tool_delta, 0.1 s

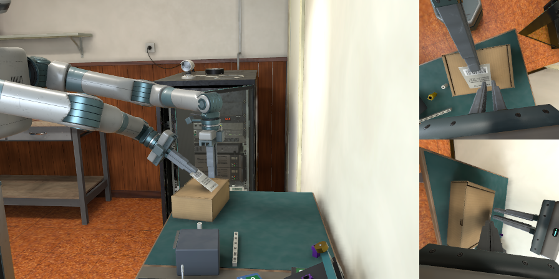R -72 426 1364, 78 57 -24, 55 -82 -17, 0. L -1 440 1368, 2 100 -1, 32 0 95, 14. Base. Camera 1418, -1 22 97, 100 3 0

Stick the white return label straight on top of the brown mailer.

R501474506500502498499 L500474518500500500500 B500500500
